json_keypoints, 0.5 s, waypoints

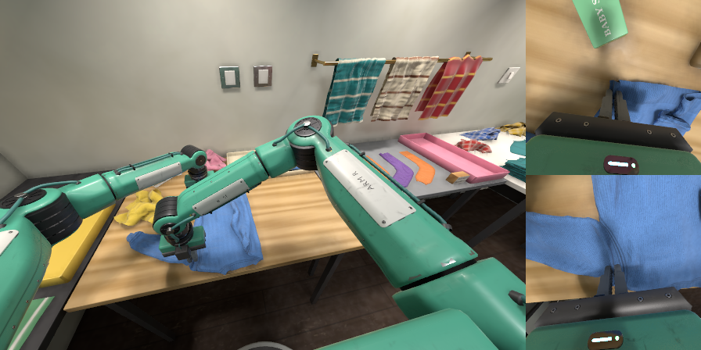R 447 144 794, 0 1 -100, 5 -100 0, 6. L 709 114 794, 1 -1 -100, 6 -100 1, 6. Base. Head -12 38. Camera 139 -16 1341, 76 -16 -62, -21 -98 0
{"right": {"points": [447.0, 143.5, 914.2, 446.7, 157.0, 794.3, 448.0, 131.2, 794.2]}, "left": {"points": [707.8, 115.0, 914.3, 709.7, 101.2, 794.4, 708.1, 126.9, 794.2]}, "base": [0.0, 0.0, 0.000], "head": [-0.208, 0.670]}

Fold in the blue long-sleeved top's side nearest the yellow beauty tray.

{"right": {"points": [447.6, 141.1, 910.3, 447.1, 151.0, 790.3, 448.2, 130.2, 790.4]}, "left": {"points": [707.5, 113.3, 912.1, 709.2, 100.9, 792.2, 707.8, 124.3, 792.0]}}
